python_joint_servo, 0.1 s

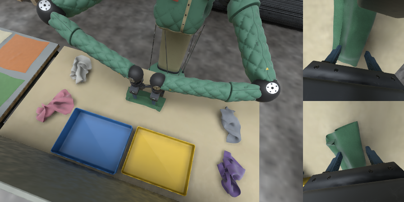R joints 82 41 -106 120 74 -75 -8, 613 -106 30, -1 0 -100, -100 2 1, 72. L joints 71 34 -92 116 70 -86 -8, 614 21 30, -1 0 -100, -100 2 1, 72. Torso joints 719. Base. Camera 988 84 847, -39 -9 -92, -31 95 4
right.servo_j([1.440, 0.723, -1.845, 2.087, 1.299, -1.314, -0.135])
right.gripper.move(0.072)
left.servo_j([1.240, 0.586, -1.610, 2.026, 1.222, -1.496, -0.135])
left.gripper.move(0.072)
torso.move(0.719)
base.move(0.000, 0.000, 0.000)

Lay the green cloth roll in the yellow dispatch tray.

right.servo_j([1.429, 0.719, -1.849, 2.080, 1.286, -1.308, -0.134])
left.servo_j([1.232, 0.585, -1.615, 2.020, 1.211, -1.489, -0.137])
